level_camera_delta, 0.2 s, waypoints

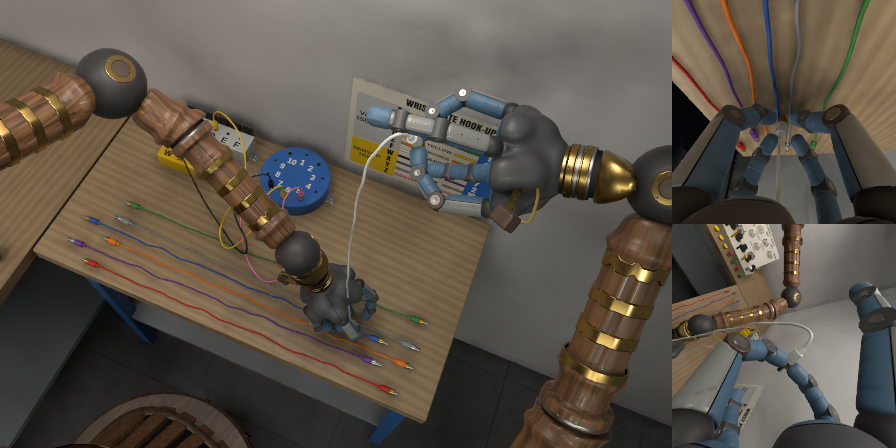R 122 592 410, -86 34 37, 23 -40 89, 6, tips 0 -6 161, 116 0 177, 0 20 161, -116 0 177. L 90 1204 382, 41 90 -15, -29 29 91, 32, tips 0 25 179, 27 0 179, 0 -26 179, -28 0 179. Base. Camera 1243, 4 89 45, 100 -5 0

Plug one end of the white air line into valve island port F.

R500500500500500500494t500507494i500500500m501488492r500500500 L500500500500500500492t500496498i493500497m500507497r506500497 B500500500
